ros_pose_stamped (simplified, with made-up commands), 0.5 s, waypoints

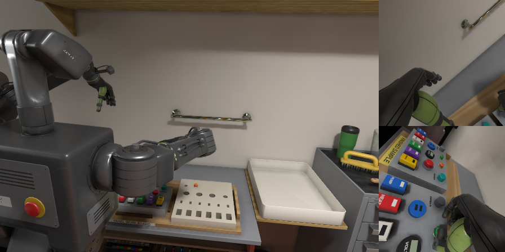R 495 10 65, 1 -1 -100, 24 97 -1, 11, tips 17 29 103, 18 67 108, 7 43 74, -10 41 66, -21 39 60. L 526 148 428, 0 0 -100, -100 0 0, 96, tips 15 12 123, 21 -106 124, 4 -106 125, -13 -107 122, -28 -104 102. Base. Camera -393 -434 681, 93 20 -31, 22 -98 3
right_pose: {position: {x: 0.4948, y: 0.0100, z: 0.0647}, orientation: {x: 0.120, y: 0.993, z: -0.003, w: 0.004}}
right_gripper: {position: 0.0113}
right_thumb: {thumb_x: 0.0168, thumb_y: 0.0287, thumb_z: 0.1032}
right_index: {index_x: 0.0176, index_y: 0.0669, index_z: 0.1078}
right_middle: {middle_x: 0.0065, middle_y: 0.0432, middle_z: 0.0739}
right_ring: {ring_x: -0.0098, ring_y: 0.0408, ring_z: 0.0659}
right_little: {little_x: -0.0210, little_y: 0.0393, little_z: 0.0595}
left_pose: {position: {x: 0.5261, y: 0.1479, z: 0.4278}, orientation: {x: 0.707, y: -0.707, z: 0.000, w: 0.001}}
left_gripper: {position: 0.0960}
left_thumb: {thumb_x: 0.0151, thumb_y: 0.0120, thumb_z: 0.1231}
left_index: {index_x: 0.0211, index_y: -0.1056, index_z: 0.1242}
left_middle: {middle_x: 0.0040, middle_y: -0.1062, middle_z: 0.1253}
left_ring: {ring_x: -0.0125, ring_y: -0.1069, ring_z: 0.1215}
left_little: {little_x: -0.0281, little_y: -0.1044, little_z: 0.1022}
base: {forward: 0.0000, left: 0.0000, turn_left: 0.000}

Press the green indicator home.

right_pose: {position: {x: 0.4988, y: -0.0033, z: 0.0767}, orientation: {x: 0.117, y: 0.993, z: -0.002, w: -0.001}}
right_gripper: {position: 0.0175}
right_thumb: {thumb_x: 0.0179, thumb_y: 0.0223, thumb_z: 0.1122}
right_index: {index_x: 0.0176, index_y: 0.0668, index_z: 0.1079}
right_middle: {middle_x: 0.0065, middle_y: 0.0437, middle_z: 0.0736}
right_ring: {ring_x: -0.0099, ring_y: 0.0408, ring_z: 0.0651}
right_little: {little_x: -0.0207, little_y: 0.0393, little_z: 0.0596}
left_pose: {position: {x: 0.5303, y: 0.1503, z: 0.4259}, orientation: {x: 0.707, y: -0.707, z: -0.001, w: 0.002}}
base: {forward: 0.0000, left: 0.0002, turn_left: 0.001}
